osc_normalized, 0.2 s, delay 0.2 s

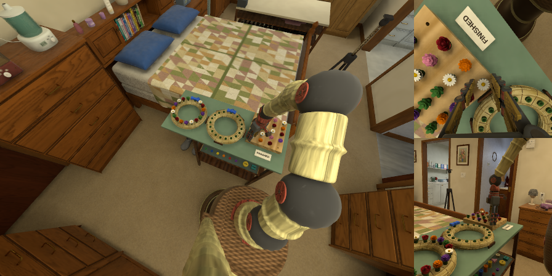R 546 20 861, 0 0 -100, -67 75 0, 42. Base. Camera 39 208 1717, 43 12 -89, 26 -97 0

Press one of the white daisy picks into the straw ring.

[0.000, 0.000, 0.000, 0.000, 0.000, 0.000, 0.62, 0.000, 0.000, 0.000]
